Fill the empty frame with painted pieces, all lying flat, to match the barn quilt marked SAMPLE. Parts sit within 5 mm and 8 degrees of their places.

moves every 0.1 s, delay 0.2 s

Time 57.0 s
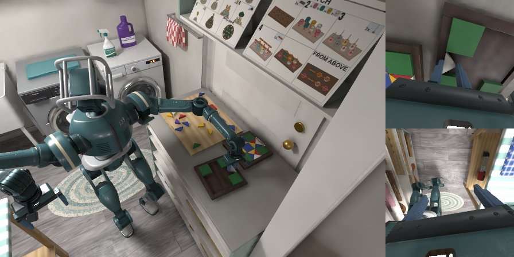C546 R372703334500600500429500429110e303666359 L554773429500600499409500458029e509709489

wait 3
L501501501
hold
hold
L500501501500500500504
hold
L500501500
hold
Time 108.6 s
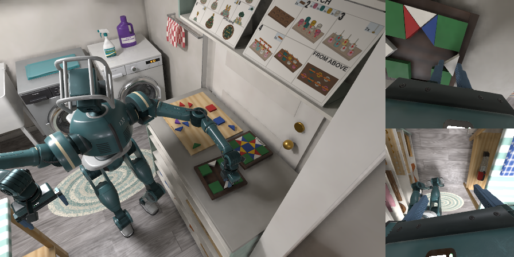C546 R372703334500600499429500429110e303666359 L545769404500600500542500409029e507711469

L500509500
L500509500
L500507500
L500504499
L500502498
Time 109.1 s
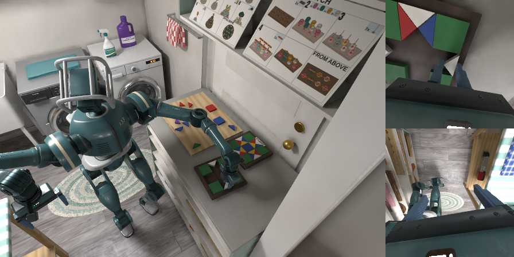C546 R372703334500600500429500429110e303666359 L545773404500600499542499409029e507712469

hold
hold
L501500499500500500504
hold
L500500500
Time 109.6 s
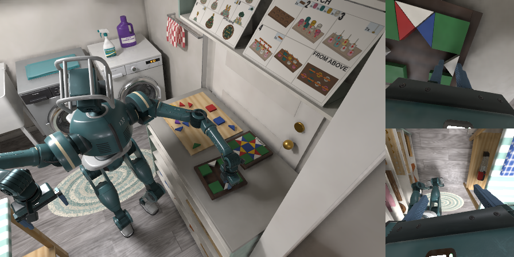C546 R372703334500600499429500429110e303666359 L545773404500600499542499409029e507713469

hold
hold
hold
L500495500
L501490502
L502487510500505500500
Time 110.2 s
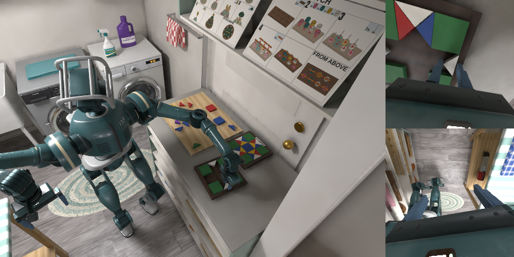C546 R372703334500600500429500429110e303666359 L545773403500600499542499409033e507713469

L504487521500510500500
L507488535500514500500
L509489545500516500503
L510494552500518500500
L511498555500518501500
